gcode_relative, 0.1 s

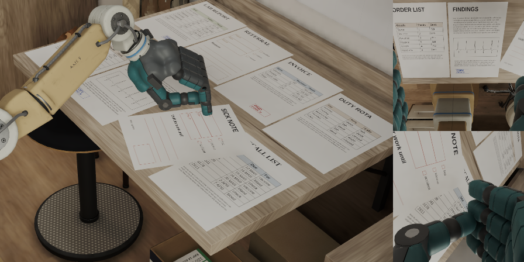R 586 -432 912, 58 -31 -75, 63 -42 66, 0, tips 0 9 167, 43 24 184, 14 24 184, -14 24 184, -43 24 184. L 638 -49 1089, 0 0 -100, 0 -100 0, 156, tips 0 97 180, 43 -93 183, 14 -93 183, -14 -93 183, -43 -93 183. Camera -188 -1362 1728, 52 61 -60, 79 -62 5

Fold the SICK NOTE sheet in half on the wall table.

T1 G91 G1 X4.4 Y12.7 Z-4.8 A-0.3 B0.7 C1.5 S0.0
